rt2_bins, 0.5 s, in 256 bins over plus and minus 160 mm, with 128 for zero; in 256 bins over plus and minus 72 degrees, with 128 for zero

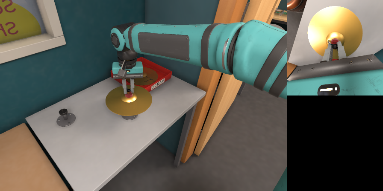R 633 -243 141, 0 0 -100, 85 53 0, 17. Camera 329 241 587, 33 -69 -64, -89 -45 2

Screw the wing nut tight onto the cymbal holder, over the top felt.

0 128 128 129 128 128 115 255
